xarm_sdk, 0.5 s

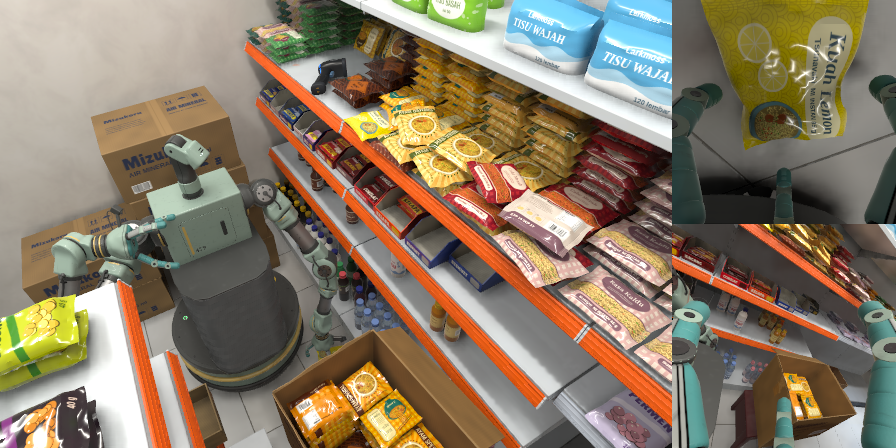R 282 -113 989, 26 96 -7, 97 -26 3, 142, tips 0 -82 147, 71 41 147, -71 41 147. L 256 277 36, -1 -3 -100, 100 2 -1, 136, tips 0 88 140, 61 -35 147, -61 -35 147. Camera 1256 -80 1764, -67 32 -67, 48 88 -7
right.set_servo_cartesian([281.7, -112.5, 988.5, 154.8, -85.6, 100.1])
right.set_gripper_position(850)
right.move_thumb(0.0, -81.8, 146.7)
right.move_index(70.7, 40.8, 146.7)
right.move_middle(-70.7, 40.8, 146.7)
left.set_servo_cartesian([255.5, 276.8, 35.5, -179.5, 1.7, 91.1])
left.set_gripper_position(815)
left.move_thumb(0.0, 87.7, 140.5)
left.move_index(61.2, -35.3, 146.6)
left.move_middle(-60.5, -35.0, 146.5)

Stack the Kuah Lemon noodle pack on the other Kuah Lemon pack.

right.set_servo_cartesian([281.5, -112.4, 988.2, 154.2, -85.6, 100.8])
left.set_servo_cartesian([251.4, 294.3, 53.6, -179.3, 1.1, 79.9])
left.set_gripper_position(840)
left.move_thumb(0.0, 89.6, 140.0)
left.move_index(62.7, -36.0, 146.6)
left.move_middle(-62.2, -35.9, 146.5)
